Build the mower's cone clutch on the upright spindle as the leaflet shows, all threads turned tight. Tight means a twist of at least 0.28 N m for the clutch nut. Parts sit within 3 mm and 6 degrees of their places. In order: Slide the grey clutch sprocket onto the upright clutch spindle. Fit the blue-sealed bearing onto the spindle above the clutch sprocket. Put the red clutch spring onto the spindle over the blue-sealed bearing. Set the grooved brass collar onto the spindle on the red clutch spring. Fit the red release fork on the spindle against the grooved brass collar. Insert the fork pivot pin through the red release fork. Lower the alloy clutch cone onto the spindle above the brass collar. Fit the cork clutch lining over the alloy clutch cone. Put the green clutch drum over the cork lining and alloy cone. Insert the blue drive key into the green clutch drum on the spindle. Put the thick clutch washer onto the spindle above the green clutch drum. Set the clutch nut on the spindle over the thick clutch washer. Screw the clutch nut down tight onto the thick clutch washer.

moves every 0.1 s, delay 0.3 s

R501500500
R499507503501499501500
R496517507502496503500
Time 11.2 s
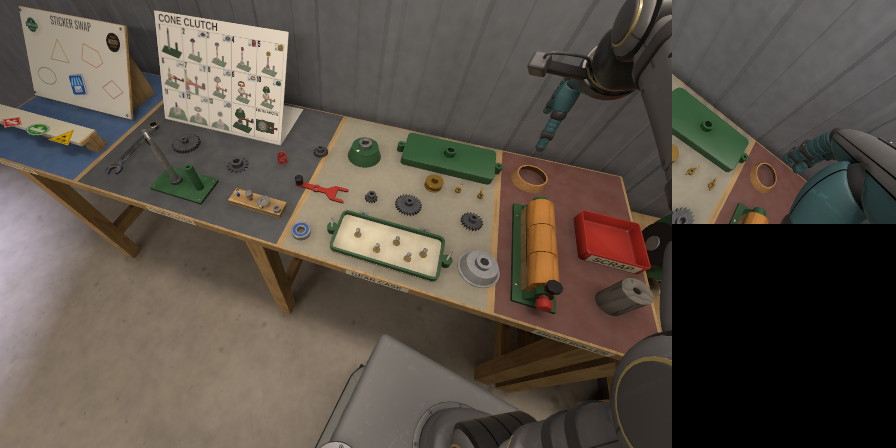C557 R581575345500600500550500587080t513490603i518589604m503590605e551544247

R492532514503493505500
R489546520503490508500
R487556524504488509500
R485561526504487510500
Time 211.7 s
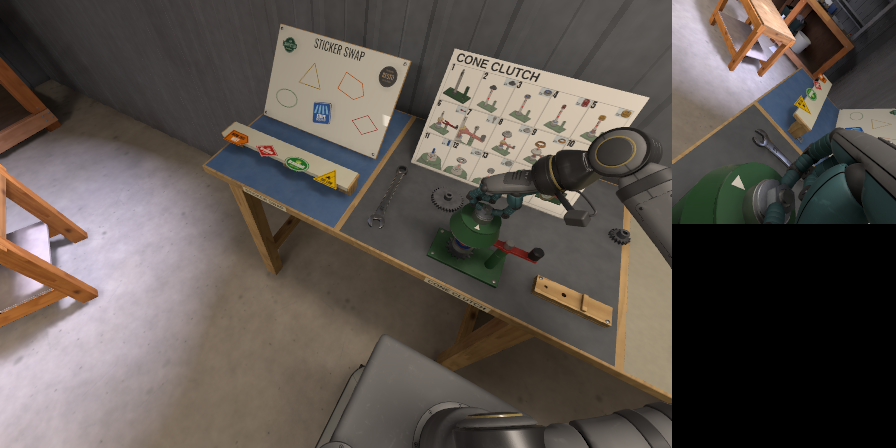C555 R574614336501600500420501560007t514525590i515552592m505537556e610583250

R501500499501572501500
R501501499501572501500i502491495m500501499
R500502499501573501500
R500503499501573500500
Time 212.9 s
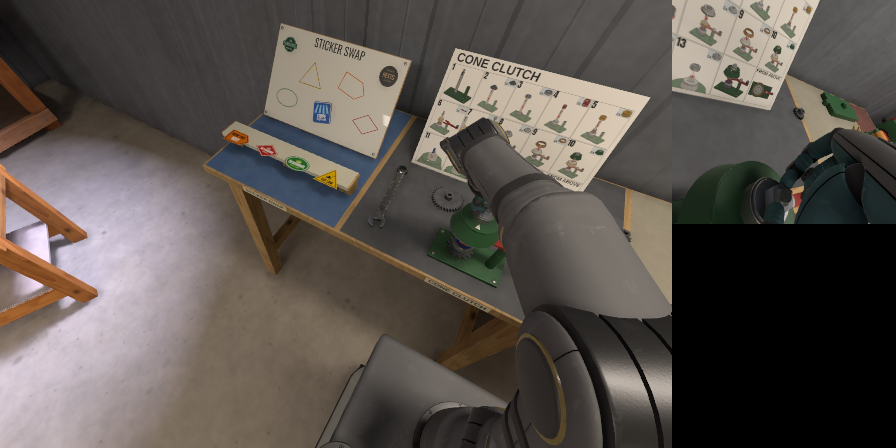C557 R573617335500600500600500507007t515525590i515552592m505538553e539546254

R500502499499557501500e502534548
R500502499499538501500
R500502499
R500502499500508500500
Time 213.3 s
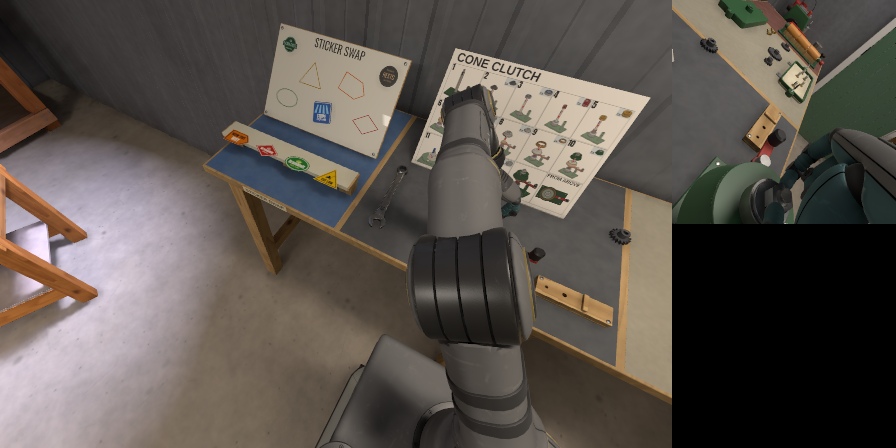C557 R573617335501600500576500434007t515524590i515552592m505538553e528558274

hold
hold
hold
Rt500503499i500496498
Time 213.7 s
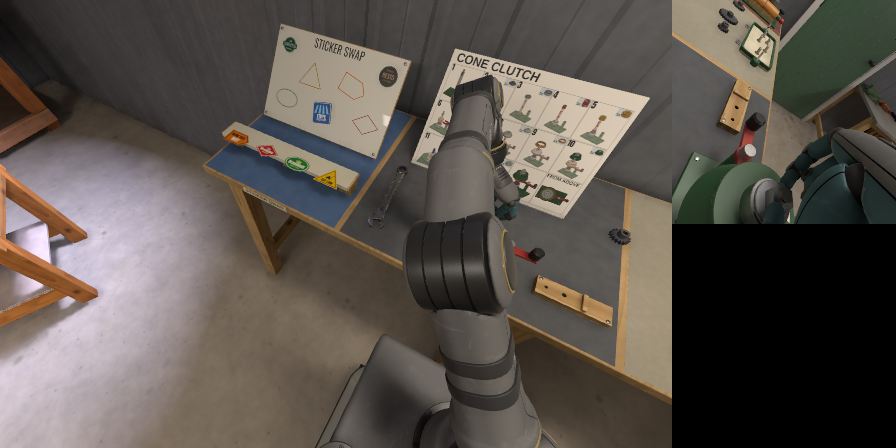C557 R573617335500600500557500418007t515524590i515552592m505538553e529564281

Rt500500501i500499500
Rt500499500i500501500
Rt500498500i500502500
Rt500497500i500503500
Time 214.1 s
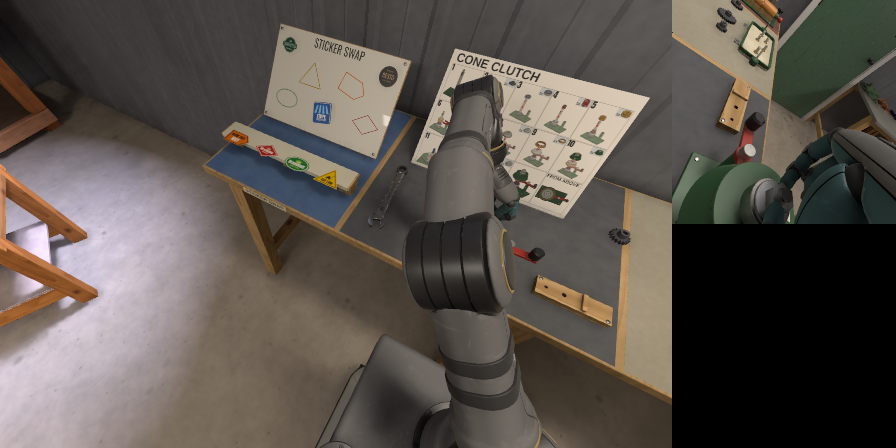C557 R573617335501600500556500417008t515524590i515552591m505538553e529564282

Rt500497500i500503500
Rt499494500i499507500m500499503
Rt499497500m500500505
Ri499504500m500500505
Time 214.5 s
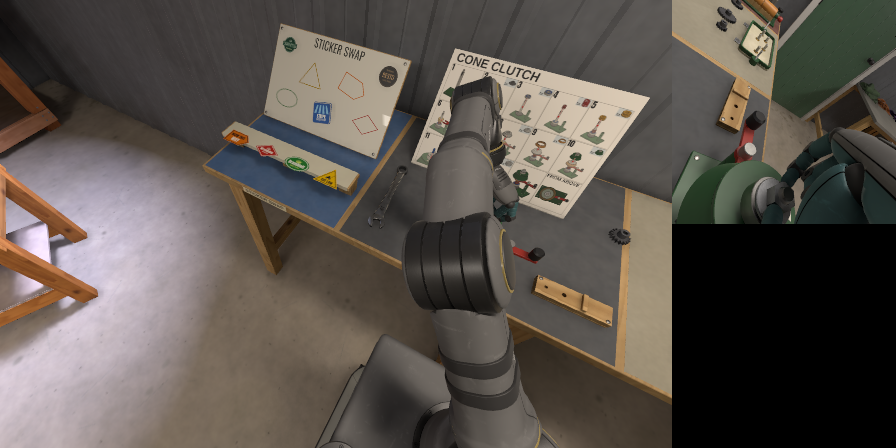C557 R572618335500600500556500417011t515522590i515554592m505538553e529564281

Rm500500505
R501499500500492500500m500500504
R501499500500476500500m500499504
R501499500500459500500e496476467
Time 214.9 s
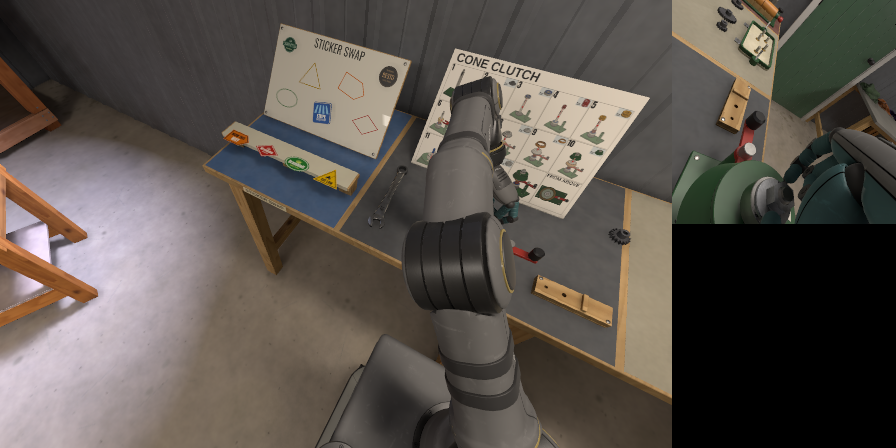C557 R572618335500600500557500418018t514518591i514560592m505537558e529564281

R501499500500444500500
R501499500500434500500
R501500500500430500500e530461437
R501500500500428500500
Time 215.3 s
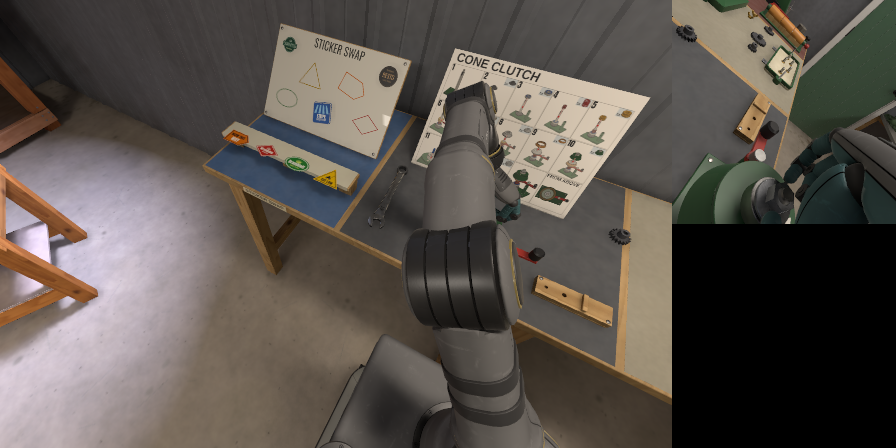C557 R573617335500600500577500437017t514518591i514560592m505536562e527561277

R500501501500428500500
R499502501500427500500e583483443
R499502502500427500500
R499500501501428500500
